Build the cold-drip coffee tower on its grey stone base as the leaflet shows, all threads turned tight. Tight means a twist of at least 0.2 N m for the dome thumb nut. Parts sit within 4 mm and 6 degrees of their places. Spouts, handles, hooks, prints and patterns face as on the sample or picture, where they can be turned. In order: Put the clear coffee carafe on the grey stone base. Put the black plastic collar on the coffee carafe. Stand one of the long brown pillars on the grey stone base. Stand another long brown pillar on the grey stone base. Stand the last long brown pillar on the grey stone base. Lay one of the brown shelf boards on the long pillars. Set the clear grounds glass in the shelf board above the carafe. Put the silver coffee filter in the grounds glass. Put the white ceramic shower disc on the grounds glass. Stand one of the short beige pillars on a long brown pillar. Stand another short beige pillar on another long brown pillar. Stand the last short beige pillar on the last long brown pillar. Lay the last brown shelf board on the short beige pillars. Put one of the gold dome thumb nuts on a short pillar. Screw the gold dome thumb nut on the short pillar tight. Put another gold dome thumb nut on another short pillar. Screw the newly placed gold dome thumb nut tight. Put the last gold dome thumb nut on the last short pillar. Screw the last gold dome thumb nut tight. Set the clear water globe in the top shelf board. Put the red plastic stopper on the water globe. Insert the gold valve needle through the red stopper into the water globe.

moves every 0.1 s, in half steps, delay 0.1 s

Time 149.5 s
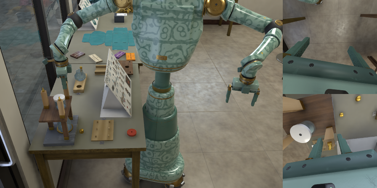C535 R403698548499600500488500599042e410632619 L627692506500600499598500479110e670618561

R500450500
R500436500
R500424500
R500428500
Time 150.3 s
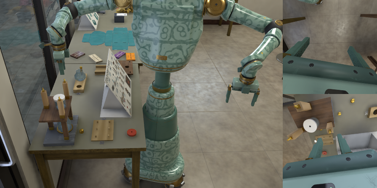C535 R403676548499600500488500599042e406619620 L627692506500600499598500479110e670618561

hold
B500500499
B498501493
B495502482
B493504470
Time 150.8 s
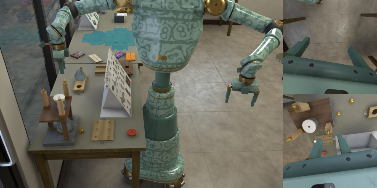C535 R402676552499600500490500600042e407620624 L625692504500600499597500476110e669618559

B490505458
B487506447
B485508438
B483509432
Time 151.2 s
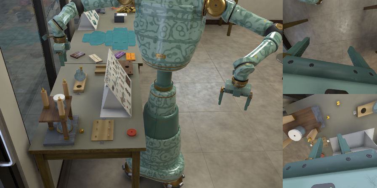C535 R399676574500600500503500600042e411620641 L614692499500600499593500464110e666618549

B482509427
B482510424
B482510424
B482509427
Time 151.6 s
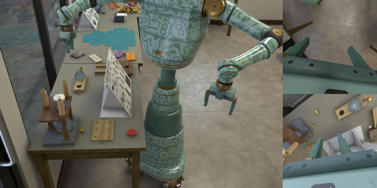C535 R401676613500600500525500597042e427620675 L593692492500600499583500444110e655618530

B483508432
B485508439
B487507447
B490505457
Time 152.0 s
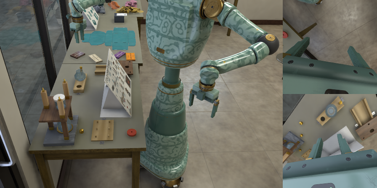C535 R411676650499600500546500589042e453619708 L573692490500600499569500428110e639618512

B492504469
B495502481
B498501492
B498500491
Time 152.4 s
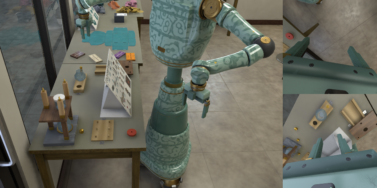C535 R416676660499600500551500586042e462619716 L566692490500600499564500423110e634618507

B495499481
B491498467
B488497455
B485497445
